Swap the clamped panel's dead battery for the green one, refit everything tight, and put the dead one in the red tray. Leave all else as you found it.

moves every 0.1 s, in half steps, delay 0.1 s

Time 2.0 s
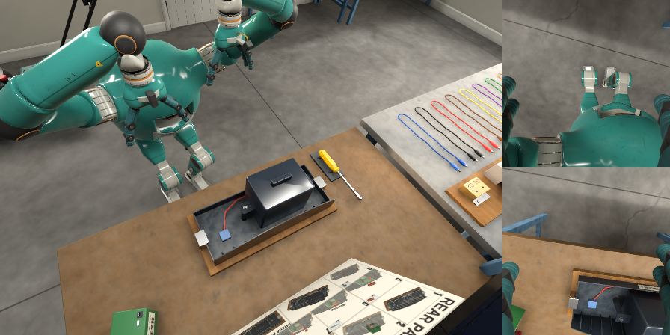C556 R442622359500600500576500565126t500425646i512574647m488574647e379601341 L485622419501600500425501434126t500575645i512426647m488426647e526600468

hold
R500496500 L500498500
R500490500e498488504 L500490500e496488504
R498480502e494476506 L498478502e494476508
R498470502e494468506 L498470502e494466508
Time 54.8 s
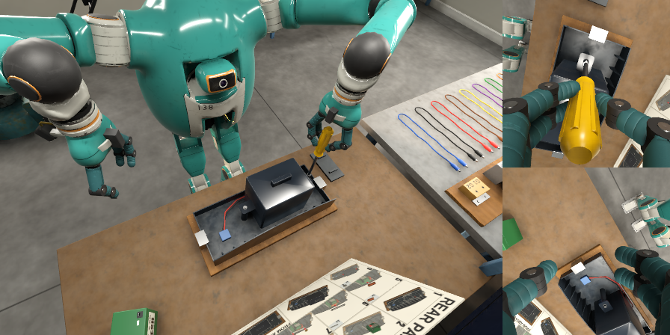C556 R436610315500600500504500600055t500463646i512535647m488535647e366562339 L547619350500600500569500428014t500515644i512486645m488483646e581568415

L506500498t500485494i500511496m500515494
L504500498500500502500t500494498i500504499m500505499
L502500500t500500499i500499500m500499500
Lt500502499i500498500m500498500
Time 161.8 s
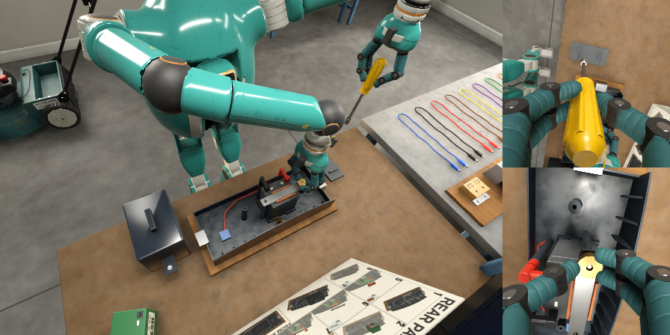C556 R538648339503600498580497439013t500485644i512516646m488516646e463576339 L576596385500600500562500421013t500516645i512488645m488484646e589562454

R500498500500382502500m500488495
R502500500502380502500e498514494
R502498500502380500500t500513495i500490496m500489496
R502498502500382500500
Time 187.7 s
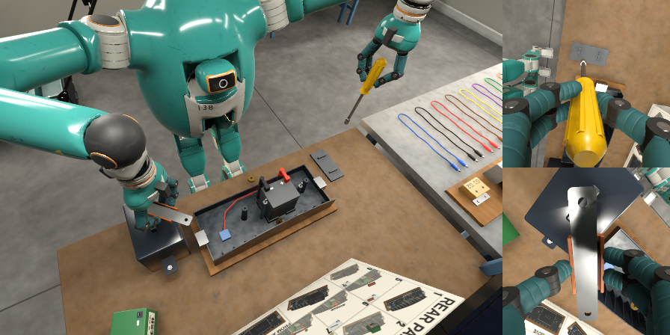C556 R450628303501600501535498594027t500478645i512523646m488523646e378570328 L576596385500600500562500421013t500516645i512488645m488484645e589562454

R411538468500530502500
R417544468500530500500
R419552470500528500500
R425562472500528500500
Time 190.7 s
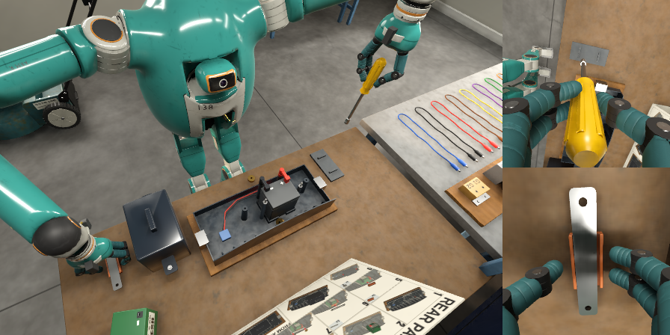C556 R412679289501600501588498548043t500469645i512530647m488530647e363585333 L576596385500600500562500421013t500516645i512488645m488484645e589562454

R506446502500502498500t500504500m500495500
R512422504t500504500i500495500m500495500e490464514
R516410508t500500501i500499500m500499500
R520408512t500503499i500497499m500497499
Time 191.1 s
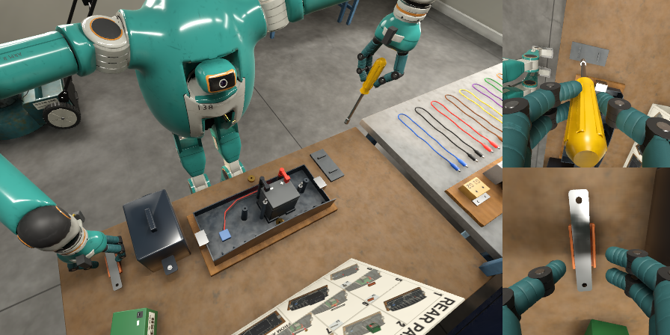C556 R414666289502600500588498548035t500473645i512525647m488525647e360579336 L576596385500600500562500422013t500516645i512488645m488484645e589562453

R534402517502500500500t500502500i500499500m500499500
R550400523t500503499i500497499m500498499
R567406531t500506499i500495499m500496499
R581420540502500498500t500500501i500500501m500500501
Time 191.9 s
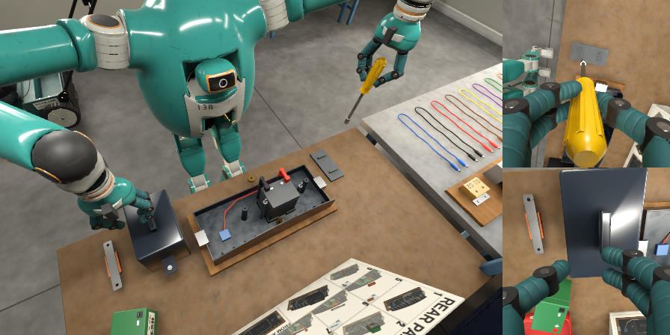C556 R443631304503600501588496548029t500476645i512523646m488523646e374570330 L576596385500600500562500422013t500516645i512488645m488484645e589562454

R609494554502500498500
R609502554e587494470
R609508554e595494474
R609514554500500498500e600500478
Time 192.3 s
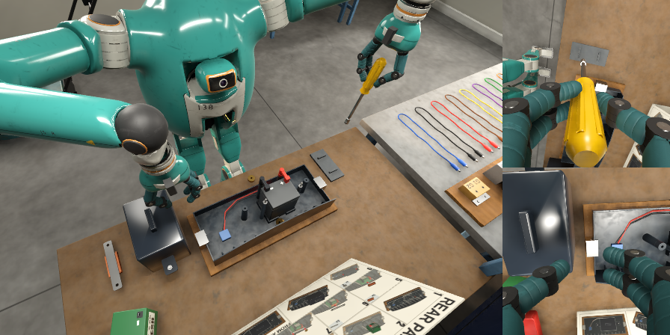C556 R468630316504600502588496548031t500475645i512524647m488524647e394568323 L576596385500600500562500421013t500516645i512488645m488484645e589561454

R609524554e604508482
R609524554e606510490
R607528552500500496500e606512498
R605532552e604516506
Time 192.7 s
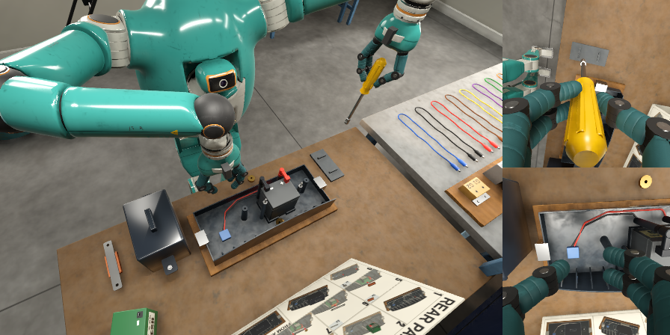C556 R492635328504600502588495548031t500475645i512524647m488524647e418570321 L576596385500600500562500422013t500516645i512488645m488484645e590562453

R599536550e602520512
R589534544e590520518
R553522527
R516506510
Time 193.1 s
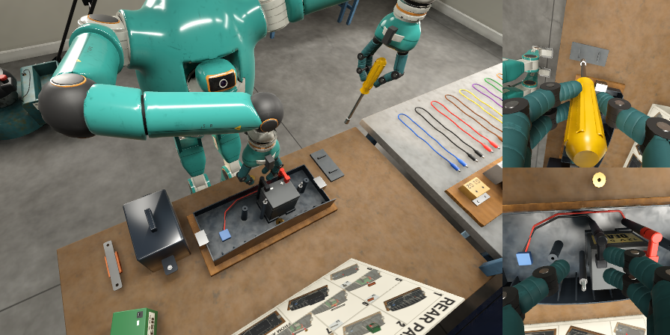C556 R512643339505600503588495548031t500475645i512524647m488524647e437574324 L576596385500600500562500421013t500516645i512488645m488484645e589562454

hold
R498500498502500498500
hold
hold
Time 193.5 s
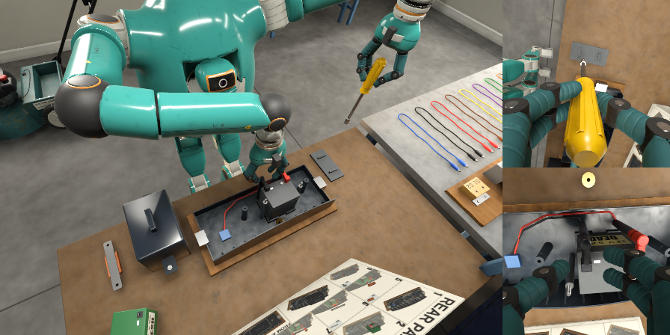C556 R513643339506600503588493547031t500475645i512524647m488524647e436575323 L576596385500600500562500421013t500516645i512488645m488484645e589562454

R500512500i500499500
R500524500t500505499i500496499m500496499
R500528502t500501500i500498500m500498500
R500526502t500506499i500495499m500495499
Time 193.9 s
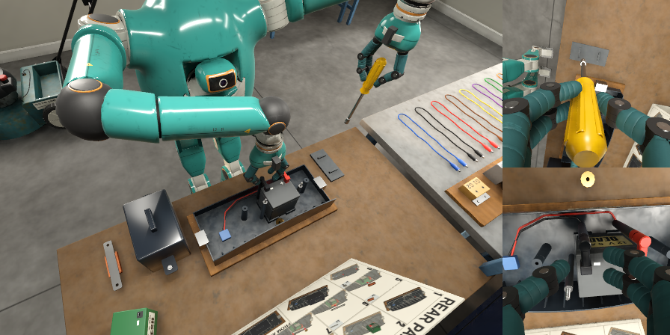C556 R513646339506600503588493547028t500477645i512522646m488523646e437577323 L576596385500600500562500422013t500516645i512488645m488484645e589562454

R500524500t500499500i500500501m500500501
R500520500t500503500i500497500m500497500
Rt500503500i500496500m500496500
Rt500504501i500495500m500495500
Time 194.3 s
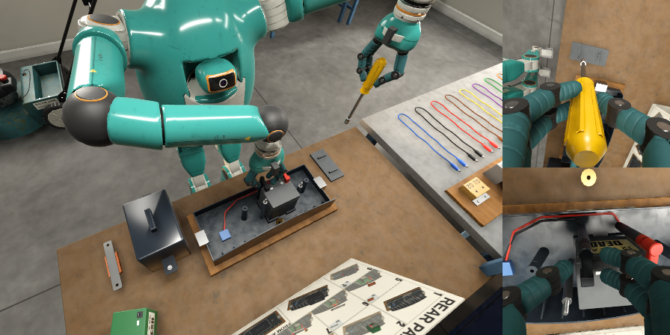C556 R513651339506600503588493547023t500479645i512520647m488520647e437579323 L576596385500600500562500421013t500516645i512488645m488484645e589562454

R500500500t500504500i500495500m500495500
Rt500504500i500495500m500496500
Rt500505500i500495500m500495500
Ri500495500m500495500
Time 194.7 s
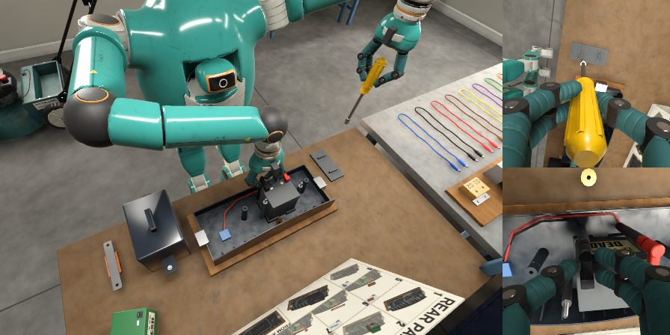C556 R513651339506600503588493547013t500484645i512514647m488515646e437579323 L576596385500600500562500422013t500516645i512488645m488484645e589562454

Rt500500499i500499500m500499500
Rt500505498i500495498m500496498
Rt500513494i500489495m500490495
Rt500519491i500484493m500485493
Ri500484493
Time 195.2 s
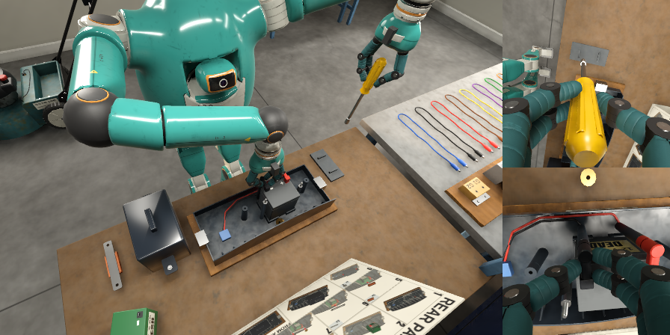C556 R513651339506600503588493547007t500488644i512512647m488513646e437579323 L576596385500600500562500422013t500516645i512488645m488484645e589562454

Ri500483493m500484494
R500494500
R500490500
R500486500t500517491m500485493
R500482500
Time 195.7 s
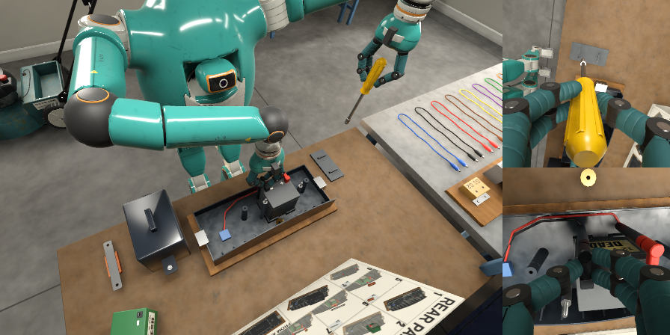C556 R513649339506600503588493547006t500489644i512511646m488512646e437579323 L576596385500600500562500422013t500516645i512488645m488484645e589562454

R498488500
R500490498500506500500
R496494498500536500500
R492498498500568500500e494480502
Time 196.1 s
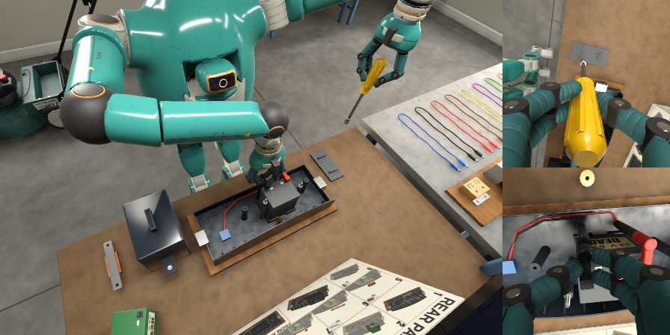C556 R513647339506600503593493537006t500489644i512511646m488512646e436577323 L576596385500600500562500422013t500516645i512488645m488484645e589562454

R490500500500582500500e494476504
R490500502500584500500e496480504
R490500504500584500500
R490502504500584500500
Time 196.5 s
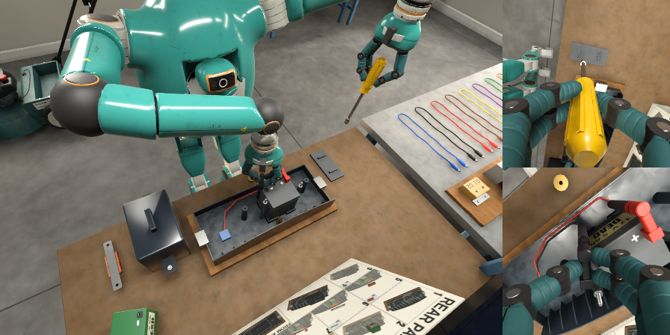C556 R510647339506600498597493476006t500489644i512511646m488512646e435573324 L576596385500600500562500422013t500516645i512488645m488484645e589562454

R492500504500586500500
R492500506500586500500e506480508
R494500508500586500500e510478510
R496498510500578500500e510482508
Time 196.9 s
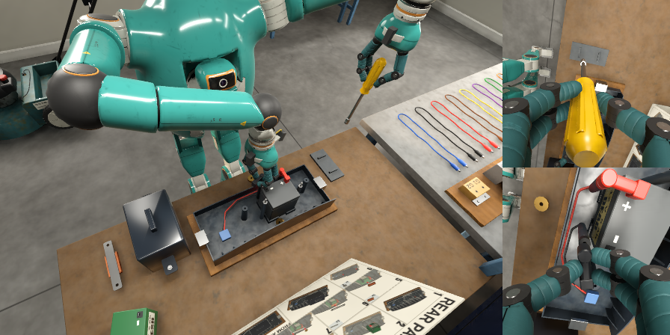C556 R509647340504600495562493422006t500489644i512511646m488512646e436569325 L576596385500600500562500421013t500516645i512488645m488484645e589562454

R496500506500548500500
R498500502500518500500
hold
hold
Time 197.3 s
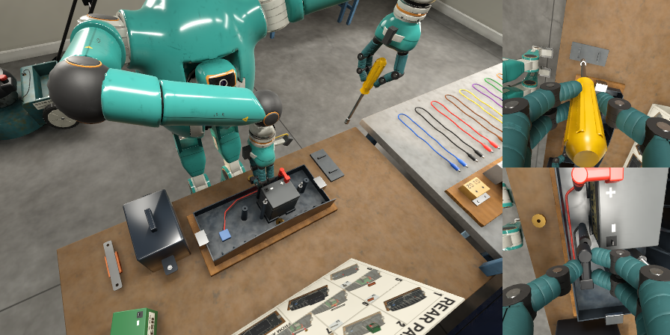C556 R508647341503600494544493410006t500489644i512511646m488512646e437568326 L576596385500600500562500422013t500516645i512488645m488484645e590562454

R500502496502502498500
R502504494506504494500
R502508496
R500510498 Lt500479490m500521491
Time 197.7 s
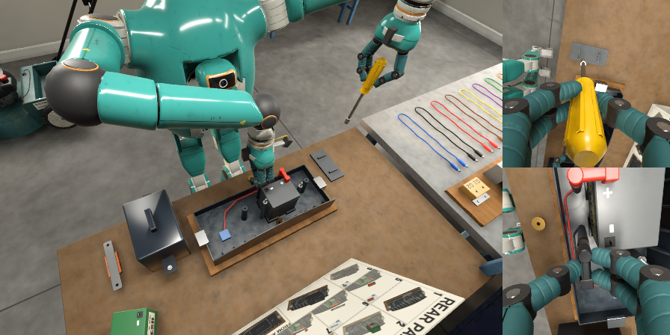C556 R509648340506600497542495409006t500489644i512511646m488512646e436569325 L576596385500600500562500422013t500516645i512488645m488484645e590562454

R500510500
R500512500
hold
hold
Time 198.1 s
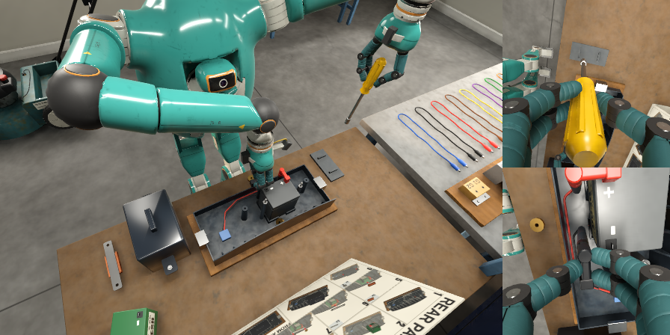C556 R509650340506600497542494409006t500489644i512511646m488512646e436570324 L576596385500600500562500422013t500516645i512488645m488484646e590562454

hold
Rt500509496i500492497m500492497
Rt500501500i500499500m500499500
Rt500499500i500502500m500502500
Rt500498500i500503500m500503500
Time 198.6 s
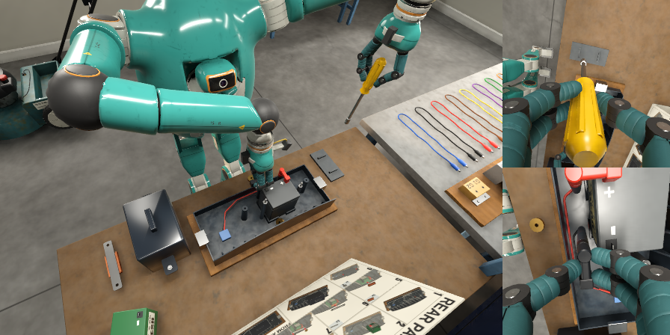C556 R509650340506600496542494409008t500487645i512512647m488512647e436570324 L576596385500600500562500422013t500516645i512488645m488484646e589562454

Rt500497499i500504499m500504499
Rt500492500i500509500m500508500
Rt500492500i500508500
Rt500494501
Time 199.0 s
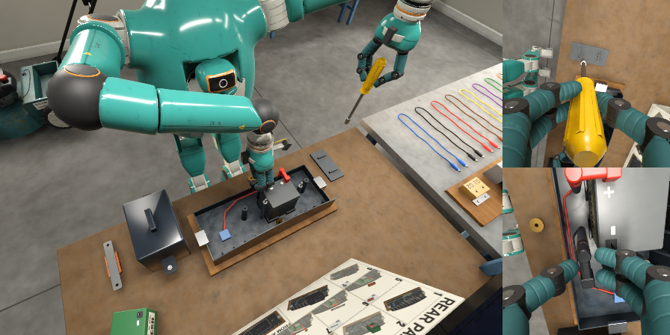C556 R509650340506600496542494409022t500480645i512519647m488520646e436570324 L576596385500600500562500422013t500516645i512488645m488484646e589562454

Rt500497501
hold
R500494502
R500482502
R500472500
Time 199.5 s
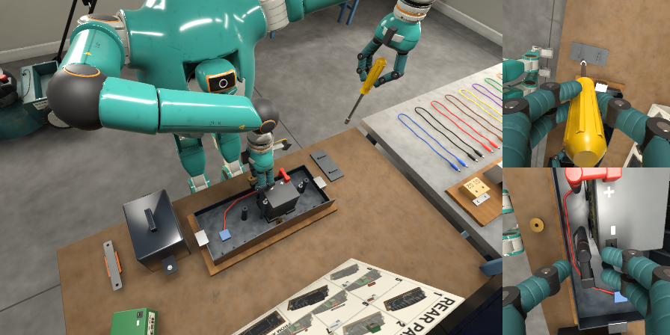C556 R509650340506600497542494409027t500477645i512522647m488522647e436570324 L576596385500600500562500422013t500516645i512488645m488484646e589562454

R500470498
R506470502500480500500t500498500i500502500m500502500
R516468506500446500500
R526472509498422502500t500498500e516500506
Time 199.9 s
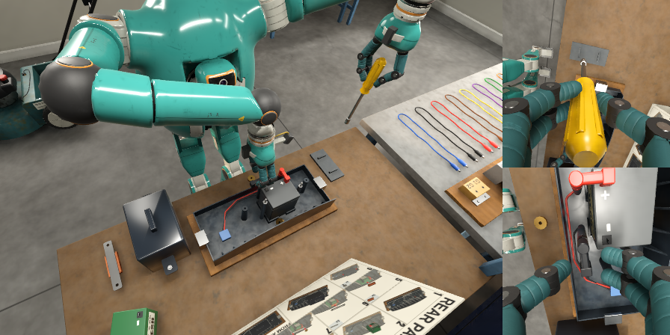C556 R509643341506600497552494415029t500477646i512523647m488522647e435568325 L576596385500600500562500422013t500516645i512488645m488484646e589562454

R534480511498416502500e528504509
R538488513498414500500e532510509
R540496513498414500500
R540500513498414500500
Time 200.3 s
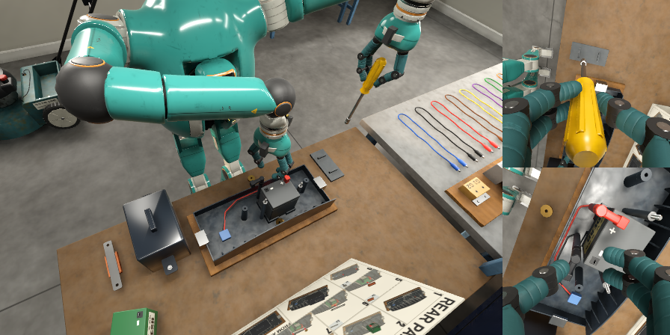C556 R517639343506600500593494463031t500475646i512524647m488524647e442570327 L576596385500600500562500422013t500516645i512488645m488484646e589562454

R540504513498414500500
R536512513498414500500e536522511
R532522511498414498500e532524511
R522520508498434498500
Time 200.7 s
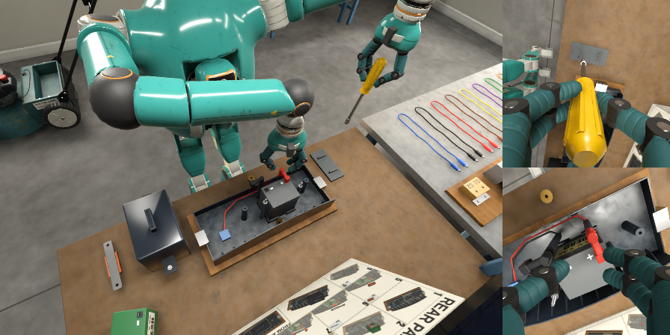C556 R524640346505600502598494519031t500475646i512524647m488524647e448574329 L576596385500600500562500422013t500516645i512488645m488484646e589562453

R510510502498468498500
hold
R500500500500500500500
hold
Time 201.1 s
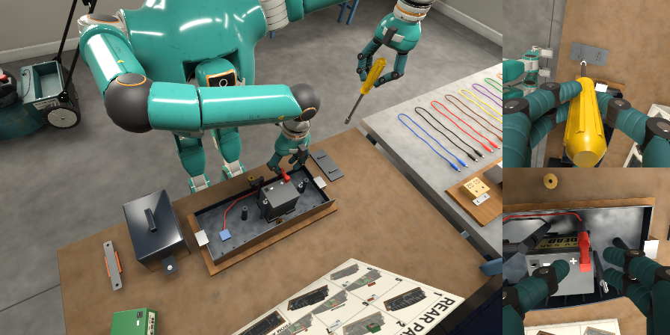C556 R527643347505600503588494547031t500475646i512524647m488524647e451577330 L576596385500600500562500422013t500516645i512488645m488484646e589562454

hold
R500512500t500503499i500498499m500498499
R498524500t500508498i500494499m500494499
R498528500t500504499i500497499m500497499
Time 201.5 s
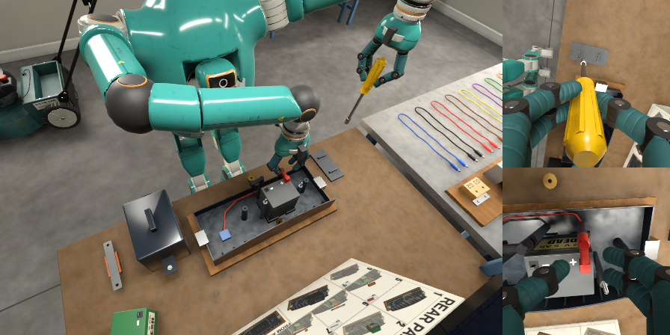C556 R527645347505600503588494547027t500478645i512522646m488522646e451579330 L576596385500600500562500422013t500516645i512488645m488484646e589562454

R500526500t500508498i500493499m500494499
R500524502t500496501i500502501m500502501
R500520502t500501501i500498501m500498501
Rt500501502i500497501m500497501
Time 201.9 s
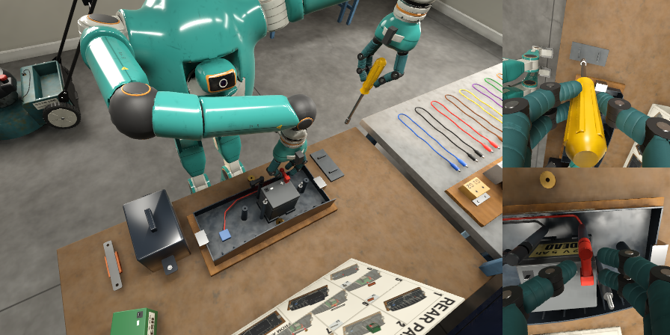C556 R527650347505600503588494547021t500481644i512519646m488519646e452581329 L576596385500600500562500421013t500516645i512488645m488484646e589562454

Rt500503501
Rt500504500i500495500m500495500
Rt500505500i500495500m500495500
Rt500505500i500495500m500495500
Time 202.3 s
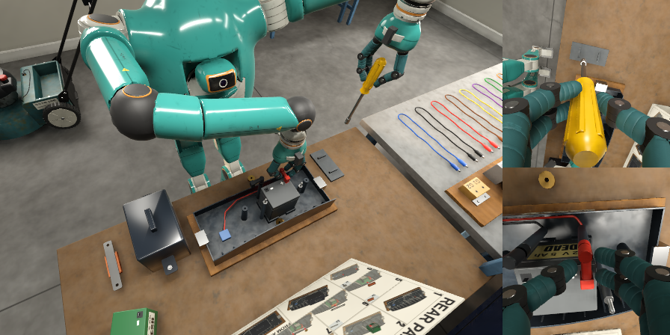C556 R527651347505600503588494547014t500484645i512515647m488515647e452582329 L576596385500600500562500421013t500516645i512488645m488484646e589562454

Rt500502500i500498500m500498500
Rt500504498i500496498m500496498
Rt500512494i500490495m500490495
Rt500519490i500484493m500485493
hold
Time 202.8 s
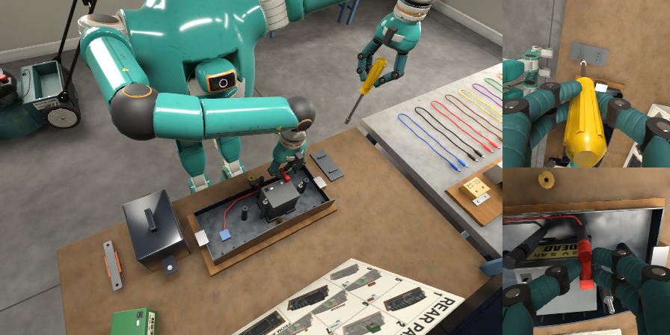C556 R527651347505600503588494547007t500488645i512512646m488512646e452582329 L576596385500600500562500422013t500516645i512488645m488484646e589562454

R500494498t500518491m500485494
R500490498i500485494
R500486500i500484493
R500482500
R500490500
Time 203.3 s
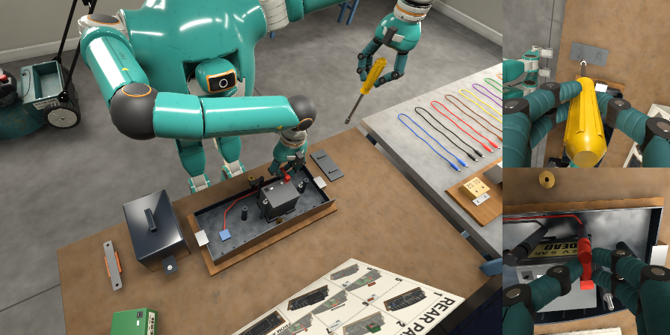C556 R527649347506600503588494547006t500489644i512512646m488512646e451581329 L576596385500600500562500422013t500516645i512488645m488484646e589562454

R500492500500494500500
R504494502500464500500
R508498506500432500500e510504504
R508500508500418500500e514508506
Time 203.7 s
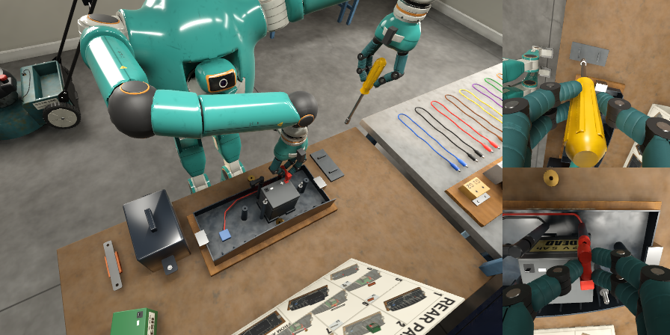C556 R528647347505600504578494563006t500489644i512512646m488512646e453581330 L576596385500600500562500422013t500516645i512488645m488484646e589562454

R508500508500414500500e514510508
R506498508500414500500e514510508
R504502510500416500500e514510508
R502502508500416500500e512510508
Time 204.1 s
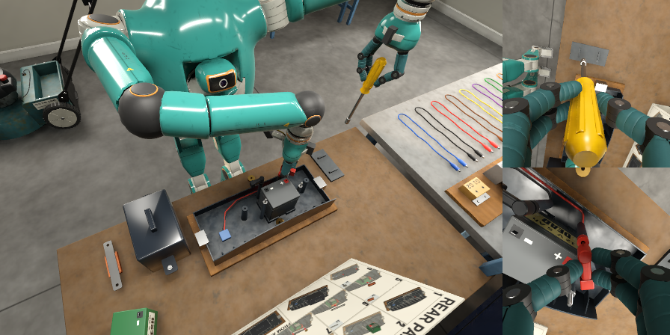C556 R529647349502600506525493597006t500489644i512512646m488512646e455583331 L576596385500600500562500422013t500516645i512488645m488484646e590562453

R502498510500414500500e512506508
R500500510500414500500e512506508
R498502510500422500500e510506506
R498498506500452500500
